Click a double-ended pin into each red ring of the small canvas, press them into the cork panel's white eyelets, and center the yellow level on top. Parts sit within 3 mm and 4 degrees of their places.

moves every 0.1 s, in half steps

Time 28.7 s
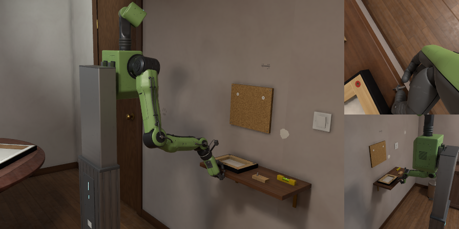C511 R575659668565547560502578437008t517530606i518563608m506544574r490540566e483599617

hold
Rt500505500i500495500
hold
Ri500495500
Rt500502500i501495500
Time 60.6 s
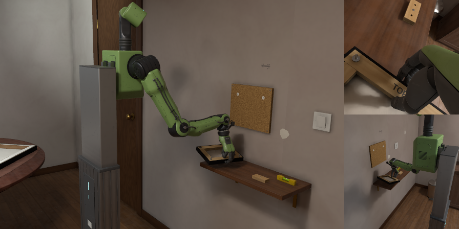C511 R579645685484591537547540422027t515525624i524568625m507566625r490542556e512594647

R504498521501438493500
R504498521500438492500
R506498520499440490500
R504500518496440490500
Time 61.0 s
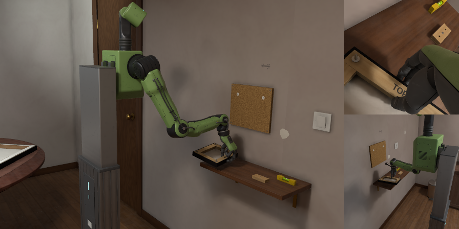C511 R580645688475593526579535450027t515525624i524568625m507566625r490542556e510595646

R504500516493440487500
R506500514491440486500
R509502514490440487500
R509506514489444486500t505535486m499484494r500501499
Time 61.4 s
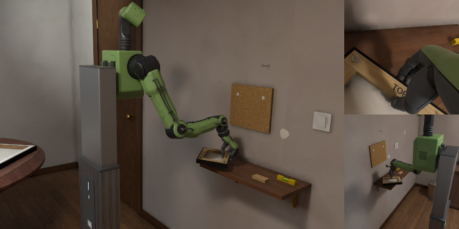C511 R582646690477597509596524489027t515525624i524568625m507566625r490542556e509595645

R507510513490452487500
R503518511493466490500
R500528508496480496500
R497532506499490499500
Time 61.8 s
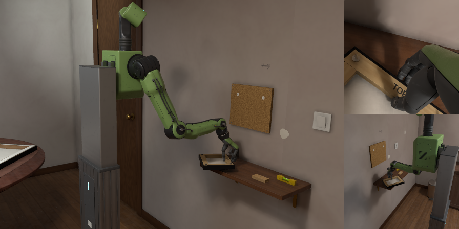C511 R584650691483599498598517514027t515525624i524568625m506566625r490543555e508596645

R497526506500494500500
R497514503
R497504503
hold
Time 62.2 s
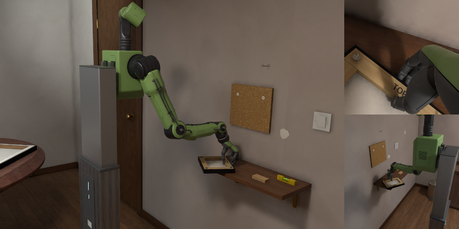C511 R584653691484599497597517516027t515525624i524568625m506566625r490543555e507596646

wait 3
R499500501t503527491i498487496m499488495
Rt501509498i499495499m500496499
Rt500499500i500501500m500501500
Rt500498500i500502500m500502500
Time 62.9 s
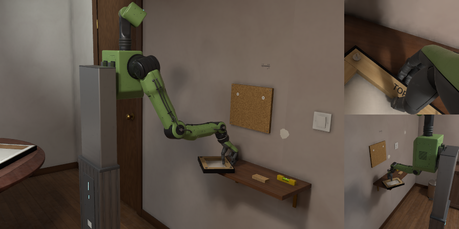C511 R583654692483599497597517516030t515524624i523569625m506567626r490543555e507596646

Rt500498500i500503500m500503500
Rt500497500i500504500m500504500
R500500500t500493500i500507500m500507500r500498504
Rt500496500i500503500m500505500r500497506
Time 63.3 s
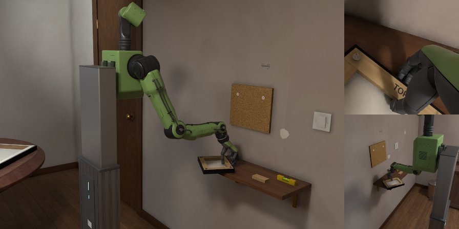C511 R583654692483599497597517516039t515519625i524574626m506573626r490542556e507596646

Ri500501500r500498508
hold
R500496500t500501500r500500504
R501480501500502500500
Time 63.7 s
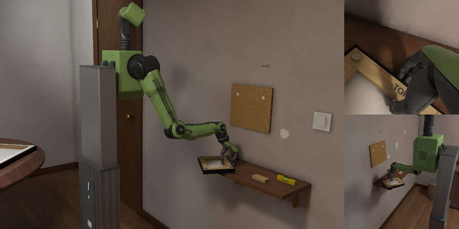C511 R583653692483599497597517516043t515518624i524575626m506575626r490540564e507596646

R501464501501502499500
R496454501506498489500r500500501
R487456502510492479500t500496500i500504500m500504500
R475474503518484467500t500495500i500505500m500505500
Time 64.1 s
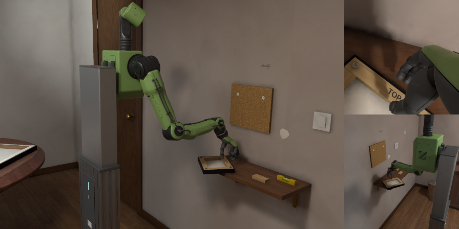C511 R583645692491600501598508519044t515517624i524576626m506576626r490540566e504598642

R463494506525476457500
R448500508528470452500
R439492508528470452500
R435482509529472453500
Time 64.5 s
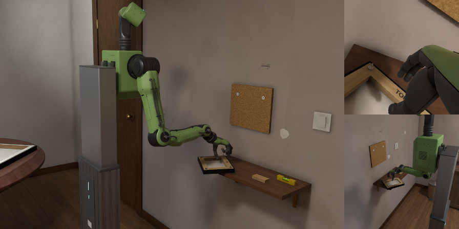C511 R574643694522595521589472535052t515514624i524580626m506580626r490540566e486602627

R435476512531474454500
R436472513531476454500
R439472513531480454500
R444474512529484453500
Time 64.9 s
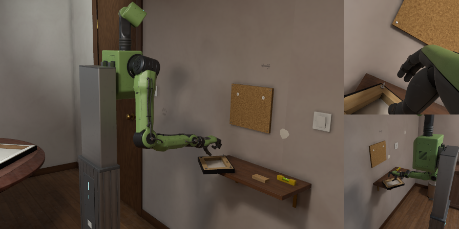C511 R562636697545577546567437539052t515514624i524580626m506580626r490540566e470601619

R448474508529488453500
R451476502528494455500
R450478499527498456500
R450482496528502455500
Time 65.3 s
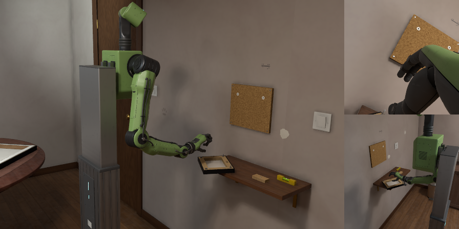C511 R552630699564547561539412527052t515514624i524580625m506580626r490540566e461601621

R449484495528504455500
R442484491528508457500
R435484486528510457500
R425484482528514457500
